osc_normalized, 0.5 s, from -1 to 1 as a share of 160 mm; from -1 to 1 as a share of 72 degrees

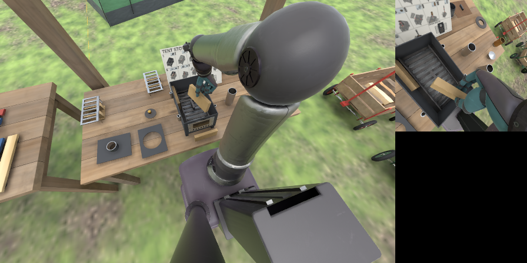R 424 -22 296, -13 42 -90, 27 -86 -44, 14, tips 15 33 124, 25 61 126, 6 62 125, -10 43 56, -22 42 50. Base. Camera 0 134 801, 41 -14 -90, -32 -95 0

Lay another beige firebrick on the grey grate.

[0.028, 0.271, -0.317, 0.012, 0.001, -0.143, 1.00, 0.000, 0.000, 0.000, 0.000, 0.000, 0.000, 0.000, 0.000, 0.000, 0.000, 0.000, 0.000, 0.000, 0.000, 0.000, 0.000, 0.000, 0.000]
